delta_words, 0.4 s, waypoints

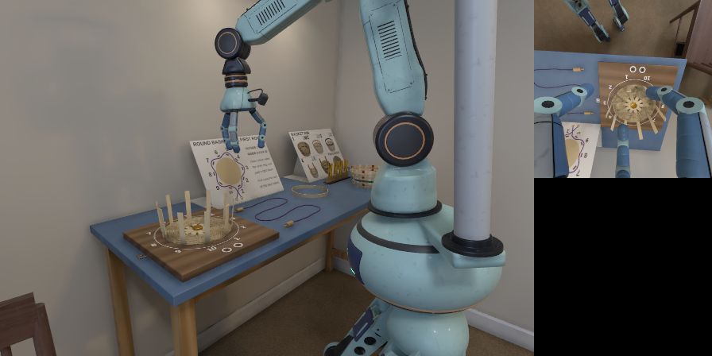R -69 99 804, 6 100 -1, -94 5 -33, 80, tips 0 -54 147, 39 22 147, -39 22 147. Base. Camera 1198, 0 23 97, 100 0 0

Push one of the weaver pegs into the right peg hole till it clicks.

R left 6 down 24 away 41 tipaway 2 cw 31 tipright 2 close 34t500517500i484491500m516491500 B500500500
